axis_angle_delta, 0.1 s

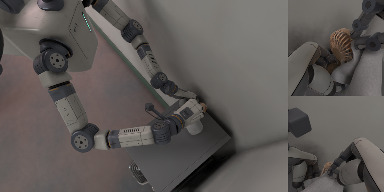R 556 -199 125, 35 35 -87, 61 62 49, 0, tips 19 39 124, 17 52 126, 6 45 63, -10 43 56, -22 42 51. L 567 -192 17, 34 -69 -64, -92 -39 -7, 22, tips 18 -22 124, 15 -73 126, 6 -45 62, -10 -43 56, -22 -42 51. Camera 440 -467 855, -12 38 -92, 99 13 -7

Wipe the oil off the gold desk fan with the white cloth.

right position: -1.4 -1.1 -1.1; rotation: 0.72 -0.69 0.09 5.4; thumb: 0.2 3.8 -2.1; index: 0.9 -3.7 -2.3; middle: 0.0 0.0 0.0; ring: 0.0 0.0 0.0; little: 0.0 0.0 0.0
left position: 0.0 0.0 -0.1; rotation: 0.95 -0.31 0.00 0.2; gripper: 0.7; thumb: -0.1 -2.3 -0.6; index: 0.4 2.9 -0.9; middle: 0.0 0.0 0.0; ring: 0.0 0.1 0.0; little: 0.0 0.0 0.0
